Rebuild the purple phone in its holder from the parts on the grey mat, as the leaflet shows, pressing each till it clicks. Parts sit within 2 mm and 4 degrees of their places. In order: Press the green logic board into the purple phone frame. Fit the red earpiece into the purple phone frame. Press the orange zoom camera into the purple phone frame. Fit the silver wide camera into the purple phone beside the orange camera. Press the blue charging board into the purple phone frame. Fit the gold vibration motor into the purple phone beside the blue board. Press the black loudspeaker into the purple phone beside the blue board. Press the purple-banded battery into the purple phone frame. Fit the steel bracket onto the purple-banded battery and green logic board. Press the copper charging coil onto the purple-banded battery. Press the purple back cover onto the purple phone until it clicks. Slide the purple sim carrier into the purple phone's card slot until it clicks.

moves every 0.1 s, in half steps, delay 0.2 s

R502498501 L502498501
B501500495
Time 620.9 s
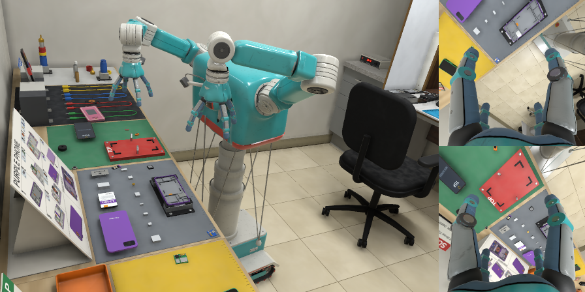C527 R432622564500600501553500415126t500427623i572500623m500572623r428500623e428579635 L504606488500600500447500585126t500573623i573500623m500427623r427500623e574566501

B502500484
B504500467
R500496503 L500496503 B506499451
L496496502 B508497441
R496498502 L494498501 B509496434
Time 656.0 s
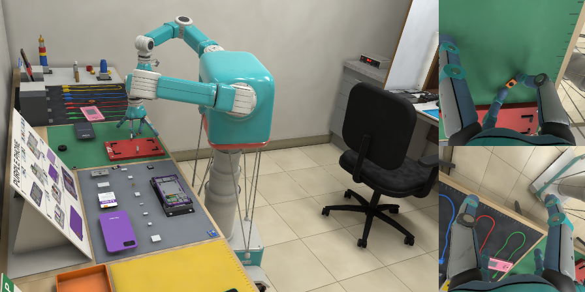C527 R420659691500600500516500401126t500427623i572500623m500572623r428500623e459592751 L429680611507600497537500593025t500519623i596500609m500481623r404500609e448603547

L500492500
L502492501
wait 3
Lt500495500m500506500
hold
Lt500495500m500506500
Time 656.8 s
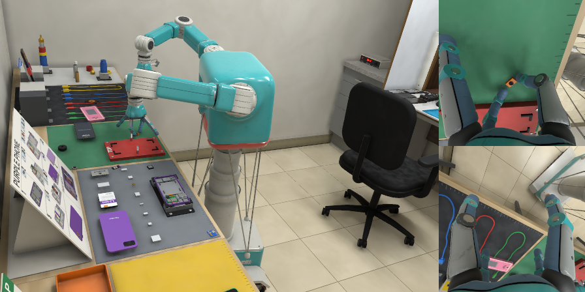C527 R420659691500600500516500401126t500427623i572500623m500572623r428500623e459592751 L429679611507600497537500593024t500519623i596500609m500481624r404500609e448603547

Lt500495500m500506499
Lt500495500m500506500
Lt500495500m500506500
Lt500494499m500501499
Lt500494500
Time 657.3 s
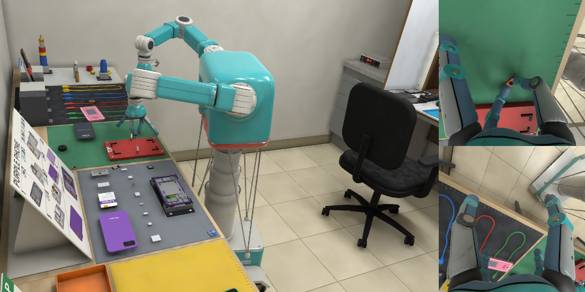C527 R420659691500600500516500401126t500427623i572500623m500572623r428500623e459592751 L429679611507600497537500593009t500511624i596500609m500488624r404500609e448603547

Lt500498499m500504498
Lt500497497i499500501m500509496r501500501
L501500498t500494495i495500504m500515493r505500504
Lm500515492
Li495500504m500514493r505500504
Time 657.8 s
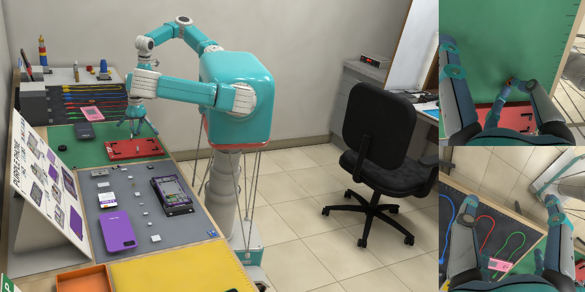C527 R420659691500600500516500401126t500427623i572500623m500572623r428500623e459592751 L429679611507600497537500593005t500508623i596500609m500490623r404500609e448603547

Li495500504r505500504
Li495500504r505500504
Lt500491495i494500504r506500504
Li494500504r506500504
L502492501i494500504r506500504
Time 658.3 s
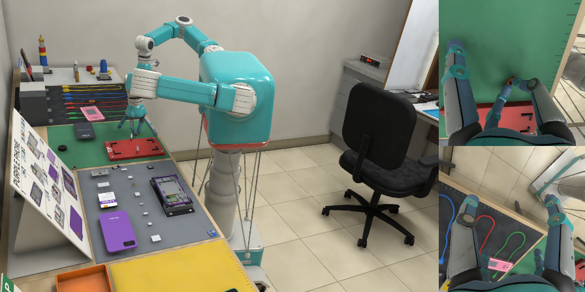C527 R420659691500600500516500401126t500427623i572500623m500572623r428500623e459592751 L429679611507600497537500593005t500509623i588500615m500491624r412500615e448603547

L502478501i494500503r506500503
L502458497
L508436489
L519430467500496500500i496500502r504500502
L532436437500492500500
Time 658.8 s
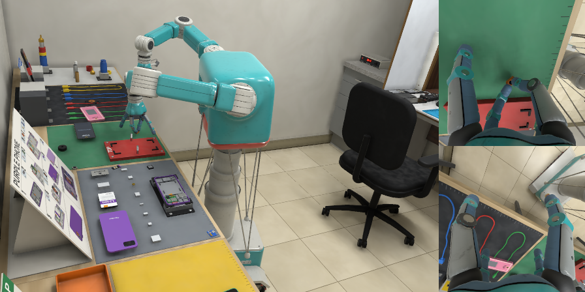C527 R420659691500600500516500401126t500427623i572500623m500572623r428500623e459592751 L429673611507600497537500593004t500509623i579500620m500491624r421500620e449598545

L543456411502486501500
L550478398500480503500
L552494395499476502500
L551498397500474500500e553480400
L549498395502472501500
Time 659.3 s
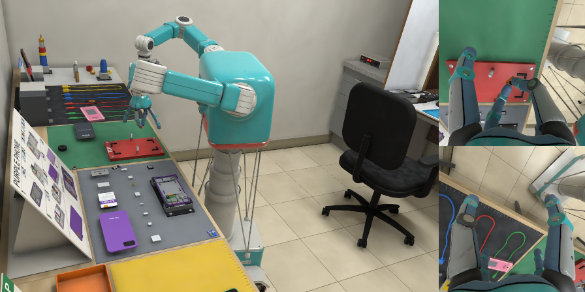C527 R420659691500600500516500401126t500427623i572500623m500572623r428500623e459592751 L439662590506600499525500597004t500509623i576500622m500491624r424500622e457589520

L546498393500470503500
L541498394499470502500
L535498392499470502500
L531498390499468502500
L530498389498468503500e604496432
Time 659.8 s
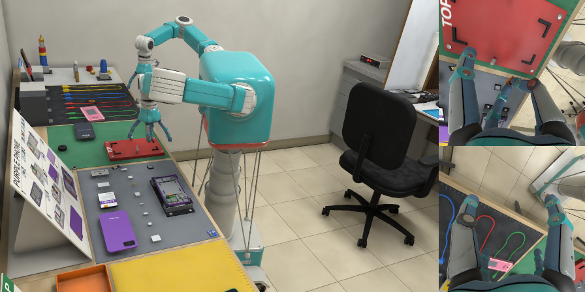C527 R420659691500600500516500401126t500427623i572500623m500572623r428500623e459592751 L451662561504600501499499600004t500509623i576500622m500491624r424500622e478587495

L528496390498470503500
L528496390499472502500
L534498387499474502500
L541498390499476502500
L552498395499482502500
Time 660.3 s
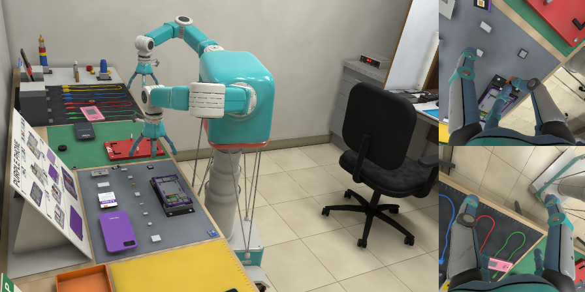C527 R420659691500600500516500401126t500427623i572500623m500572623r428500623e459592751 L459662532501600501471499596004t500509623i576500622m500491624r424500622e509587479

L562498399497486500500
L566498410497492500500
L569498424
L564500437e596512516
L559504448e579512519
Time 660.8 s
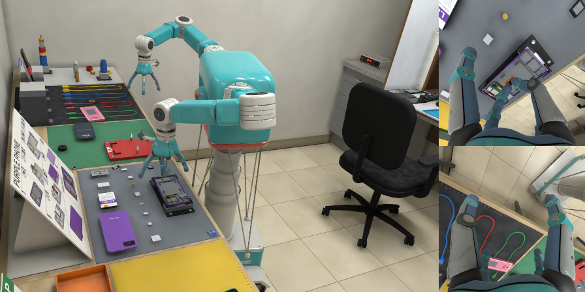C527 R420659691500600500516500401126t500427623i572500623m500572623r428500623e458592751 L474662505500600500458500591004t500509623i576500622m500491624r424500622e542589479

L545512461
L534522473
L519526484
L507522493
L503512500
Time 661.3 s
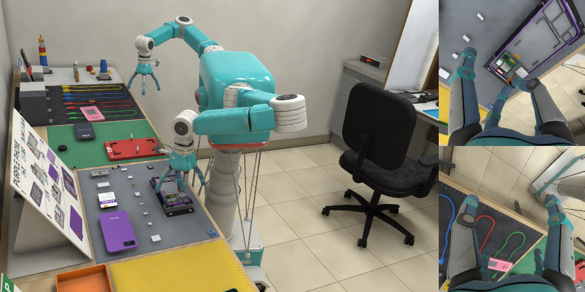C527 R420659691500600500516500401126t500427623i572500623m500572623r428500623e459592751 L486666494500600500458500591004t500509623i576500622m500491624r424500622e555590483

hold
hold
L500498500
hold
hold
hold
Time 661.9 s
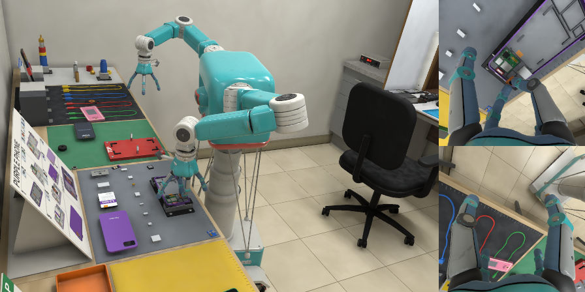C527 R420659691500600500516500401126t500427623i572500623m500572623r428500623e459592751 L487669493500600500458500591004t500509623i576500622m500491624r424500622e554590482

L500500500
L499504502
L499506502
L500506500
L500508500
L500510500
L500510500
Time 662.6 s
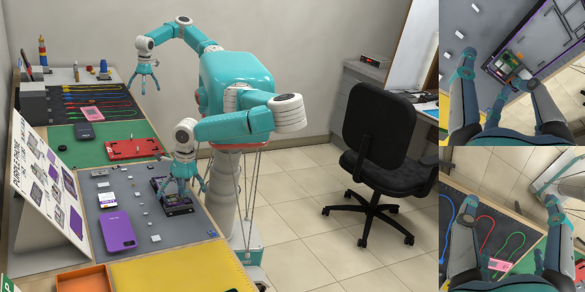C527 R420659691500600500516500401126t500427623i572500623m500572623r428500623e459592751 L487671493500600500458500591004t500509623i576500622m500491624r424500622e553590482

L500508500
L500508500
L500510500
L500514500
L500518500
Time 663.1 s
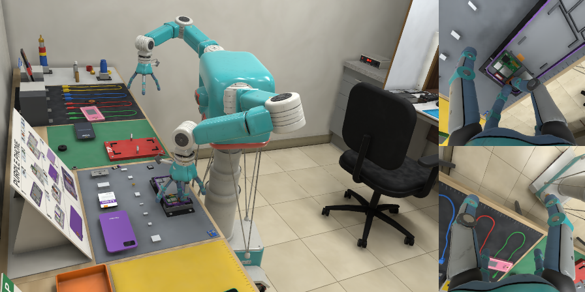C527 R420659691500600500516500401126t500427623i572500623m500572623r428500623e459592751 L486673493500600500458500591004t500508623i576500622m500490624r424500622e552590481

L500522500
L500500497
hold
hold
L500500500
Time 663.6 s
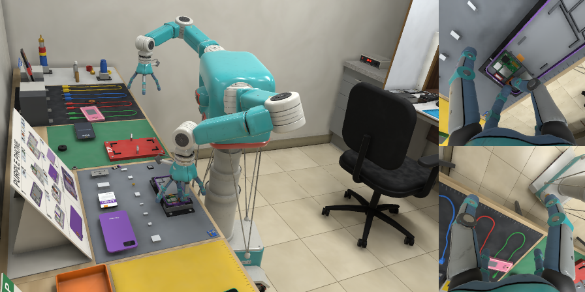C527 R420659691500600500516500401126t500427623i572500623m500572623r428500623e458592751 L486673493500600500458500591005t500509623i576500622m500491623r424500622e552590482

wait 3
L500498500t500495497i504500498m500509495r496500498
Lt500502499i512500493m500500498r488500493
L500494500t500508500i515500490m500493500r485500490
L500484500t500509500i511500493m500492500r489500493
L496472502i509500493r490500493
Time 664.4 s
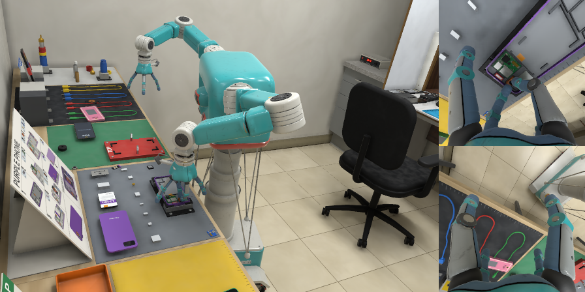C527 R420659691500600500516500401126t500427623i572500623m500572623r428500623e459592751 L486673493500600500458500591006t500510623i582500618m500491623r418500618e552590482

L479458512500502500500t500502500i506500496
L455450522502504501500i505500496r495500496
L427462534500514500500i503500497
L408480543500526500500
L401492547500536500500
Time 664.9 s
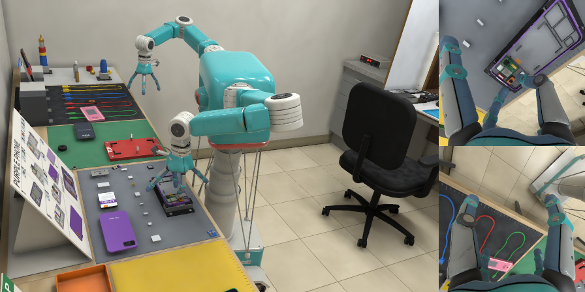C527 R420659691500600500516500401126t500427623i572500623m500572623r428500623e459592751 L479664496499600500461500592021t500517623i595500610m500483623r405500610e545589479

L402496546500542500500i501500500
L406496544500546500500
L407496545502548501500e393496513
L408498543502548501500
L410496541499550502500
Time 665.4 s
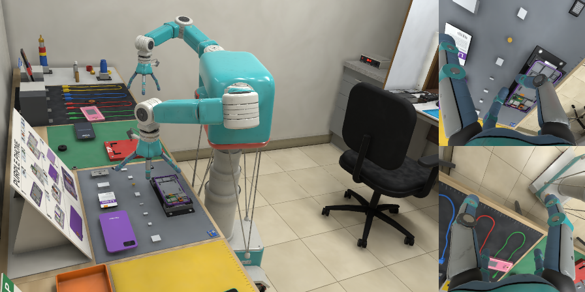C527 R420659691500600500516500401126t500427623i572500623m500572623r428500623e459592751 L453663509500600500497500600021t500517623i597500608m500483623r404500609e513589478

L411498543499550502500
L410498541499548502500
L406496544500546500500
L406496544502544501500e414510549
L403496547500540503500
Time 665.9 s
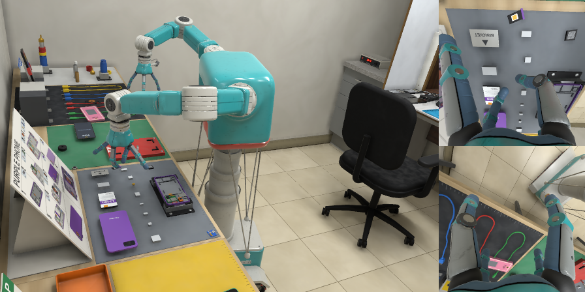C527 R420659691500600500516500401126t500427623i572500623m500572623r428500623e459592751 L428663520500600500541500591021t500517623i596500609m500483623r404500609e487591487

L401496547499534502500
L407502545500522500500
L412506541499510502500
L428520532
L444532527
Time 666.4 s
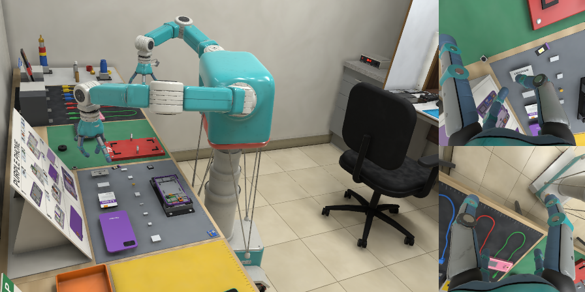C527 R420659691500600500516500401126t500427623i572500623m500572623r428500623e459592751 L402663532501600501566499575021t500517623i596500609m500483623r404500609e465596505

L465540515
L484540506
L497530500
L502520501
L502508501
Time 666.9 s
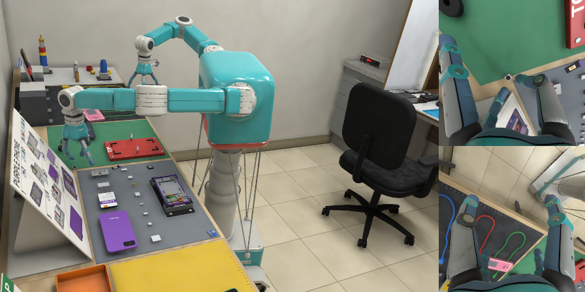C527 R420659691500600500516500401126t500427623i572500623m500572623r428500623e459592751 L391673537500600500566500575021t500517623i596500609m500483623r404500609e458604513

hold
hold
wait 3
L501498498
L500500497
L500504497500502500500
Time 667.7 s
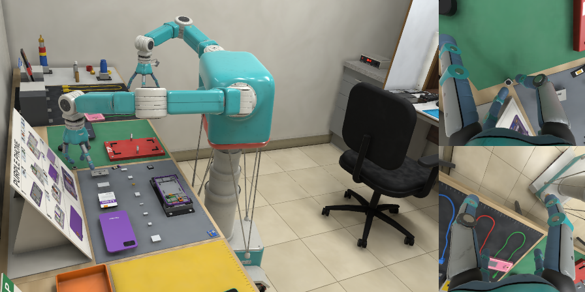C527 R420659691500600500516500401126t500427623i572500623m500572623r428500623e459592751 L391675537500600500566500575021t500517623i596500609m500483623r404500609e458605513

L500506497
L500506497
L498506496
L498506496
L498506496
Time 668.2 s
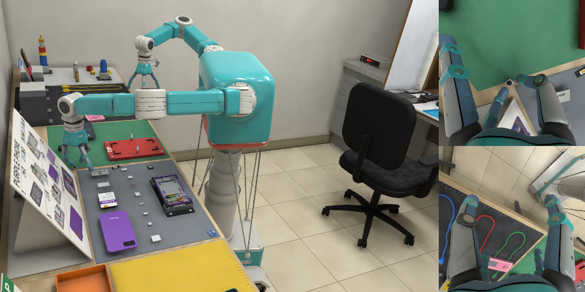C527 R420659691500600500516500401126t500427623i572500623m500572623r428500623e459592751 L390677536500600500567500574021t500517623i596500609m500483623r404500609e457607514

L500504497
L500504497
L498506496
L499506494
L502504494
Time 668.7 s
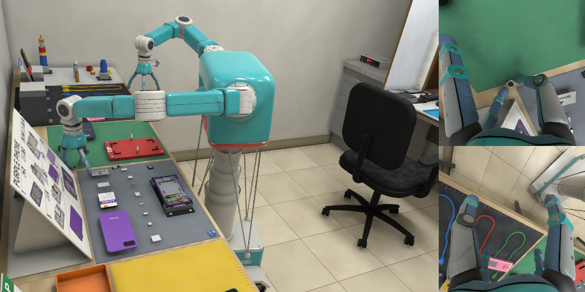C527 R420659691500600500516500401126t500427623i572500623m500572623r428500623e459592751 L389679535500600500567500574021t500517623i596500609m500483623r404500609e457608515

L503502495
L502504497
L501504496
L502496501
hold
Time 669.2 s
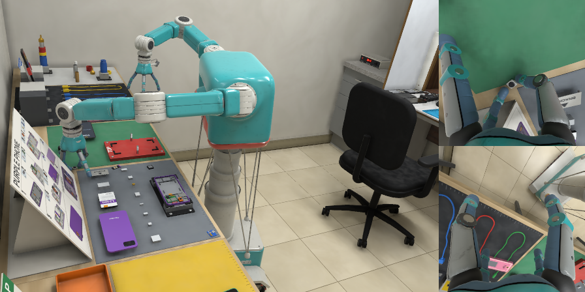C527 R420659691500600500516500401126t500427623i572500623m500572623r428500623e459592751 L389681534500600500567500574021t500517623i596500609m500483623r404500609e457609514

hold
hold
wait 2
L500494500
L500490500
hold
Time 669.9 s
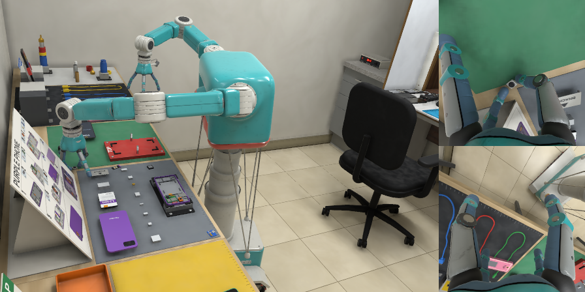C527 R420659691500600500516500401126t500427623i572500623m500572623r428500623e459592751 L389681534500600500567500574021t500517623i596500609m500483623r404500609e457609514

L503494500501500498500
hold
hold
Lt500496500m500504500
Lm500505500
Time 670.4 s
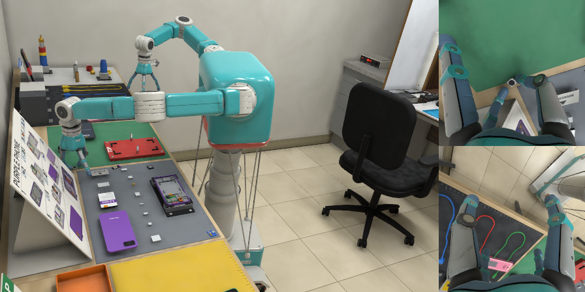C527 R420659691500600500516500401126t500427623i572500623m500572623r428500623e459592751 L389680534501600501567499574021t500517623i596500609m500483623r404500609e457609514

Lt500495500m500505500
Lt500495500m500505500
Lt500496500m500505500
Lt500495500m500505500
Lt500495500m500506500
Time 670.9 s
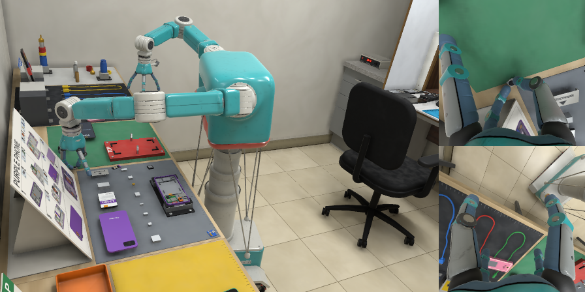C527 R420659691500600500516500401126t500427623i572500623m500572623r428500623e459592751 L389680534501600501567499574008t500510623i596500609m500489624r404500609e457609514

Lt500499499m500504498
Lt500496497i499500501m500508495r502500502
Lt500495496i497500503m500509494r505500504
Li495500504
Lt500495497i494500505m500509495r505500504
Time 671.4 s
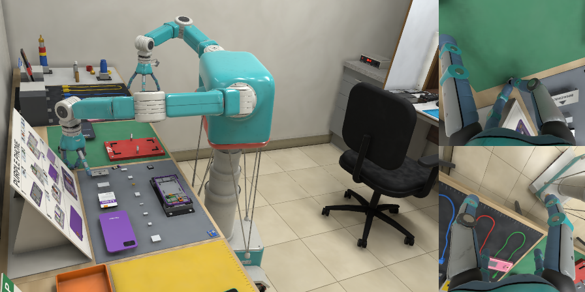C527 R420659691500600500516500401126t500427623i572500623m500572623r428500623e459592751 L389679534500600501567499574001t500507622i595500610m500493623r406500610e457609514

Li495500504r505500504
Li495500504r505500504
Li495500504r506500504
L502496501m500510494r505500503
L502486501t500494497r504500503
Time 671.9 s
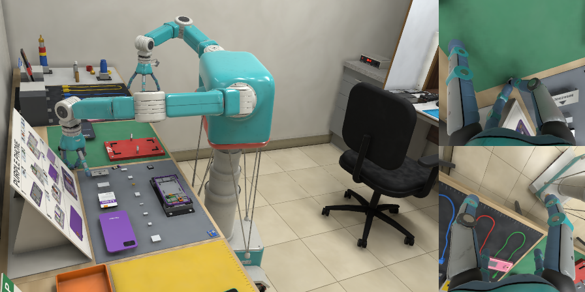C527 R420659691500600500516500401126t500427623i572500623m500572623r428500623e459592751 L389679534500600501567499574001t500507622i587500616m500493623r413500616e457609514

L503470500r504500503
L507446497r503500502
L519430494r499500499
L546432483500490500500
L574444471500478500500
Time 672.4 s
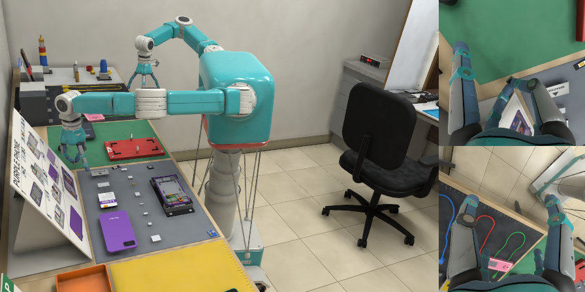C527 R420659691500600500516500401126t500427623i572500623m500572623r428500623e459592751 L391670534500600501567499574000t500507622i586500617m500495621r419500620e459603512

L590468463500468500500
L595486462500464500500
L597496463500460500500
L596498465500456500500e579476443
L594498464500454500500e578478452
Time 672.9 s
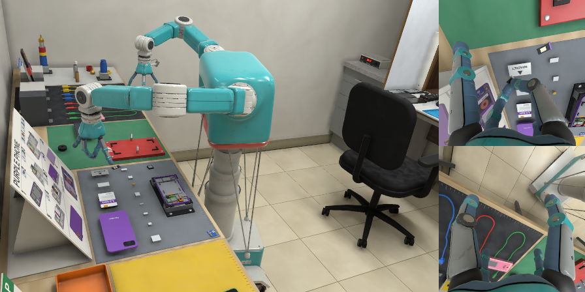C527 R420659691500600500516500401126t500427623i572500623m500572623r428500623e459592751 L414662524500600500543500590000t500507622i585500617m500495621r420500620e478593493

L591496464501454498500
L591498464501454498500
L591498464500454500500
L591498464500456500500
L594498464501456498500
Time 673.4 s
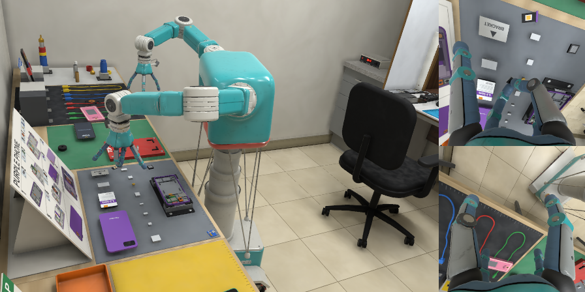C527 R420659691500600500516500401126t500427623i572500623m500572623r428500623e458592751 L438662515499600500501500600000t500506622i585500617m500495621r420500620e500589481

L595498462501458498500
L597498460500462500500
L601498461498468499500
L600498463498474499500
L594498464501486498500
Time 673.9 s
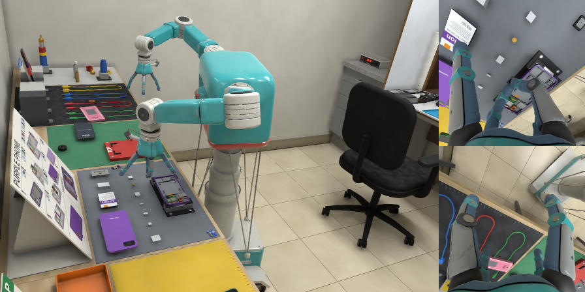C527 R420659691500600500516500401126t500427623i572500623m500572623r428500623e458592751 L464663504499600500465500594000t500506622i585500617m500495621r420500620e529589477

L586498465501496498500e604504519
L575504470e587508522
L565510475
L547518482
L531522488
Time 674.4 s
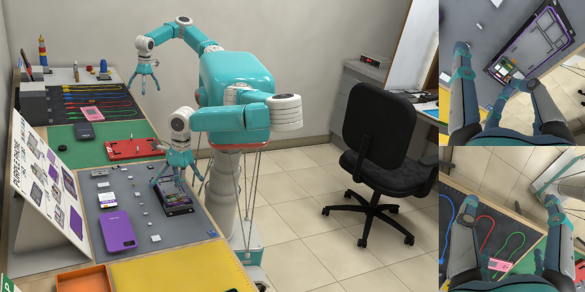C527 R420659691500600500516500401126t500427623i572500623m500572623r428500623e459592751 L486664496500600500459500591000t500506622i585500617m500495621r420500620e555590483

L517522493
L505516496
L500508500
hold
hold
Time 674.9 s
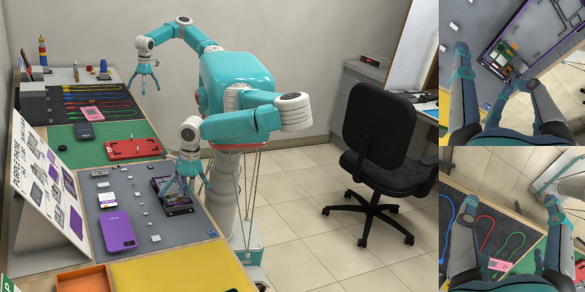C527 R420659691500600500516500401126t500427623i572500623m500572623r428500623e459592751 L490669494500600500459500591000t500506622i585500617m500495621r420500620e557589484

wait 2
L502500501
L502502501
L502504501499498502500
L502506501
L502508501
L502508501
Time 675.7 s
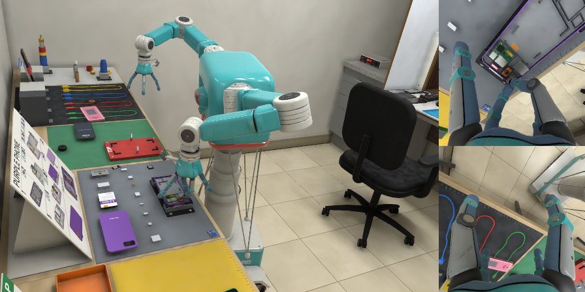C527 R420659691500600500516500401126t500427623i572500623m500572623r428500623e459592751 L490670494500600500458500591000t500506622i585500617m500495621r420500620e557589484

L502508501
L502510501
L500510500
L500508500
L500514500
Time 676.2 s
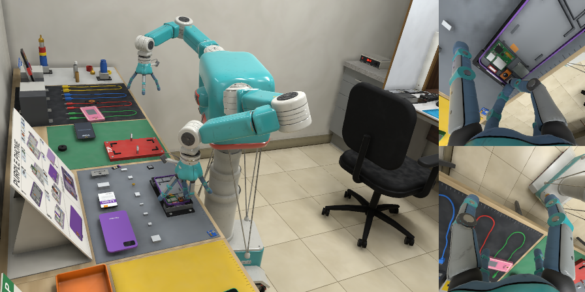C527 R420659691500600500516500401126t500427623i572500623m500572623r428500623e459592751 L490673495499600500459500591000t500506622i585500617m500494622r420500620e556589483

L500516500
L501520498
L501526498
L500500497
hold
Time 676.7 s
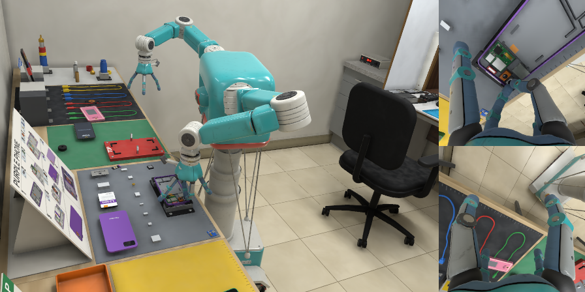C527 R420659691500600500516500401126t500427623i572500623m500572623r428500623e459592751 L490673495499600499459500591000t500505621i585500617m500493621r420500620e555589483

hold
hold
hold
hold
L500500500r494500496
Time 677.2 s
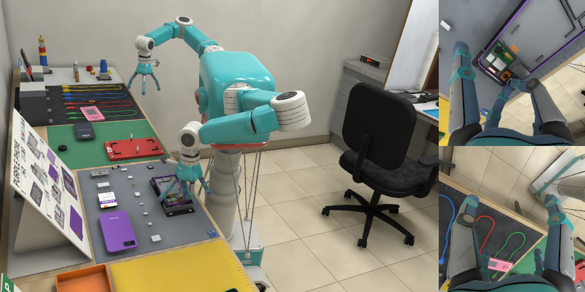C527 R420659691500600500516500401126t500427623i572500623m500572623r428500623e459592751 L490673495500600500458500591000t500506621i585500617m500494622r419500620e556589483

Lt500500499i503500498m500504498r495500497
L500498500t500506501i508500494m500496500r490500493
L500496500t500509502m500492502r486500489
L500490500t500509502i505500496m500491502r489500491
L503482500t500504501i504500497r492500493
L503470500i504500497
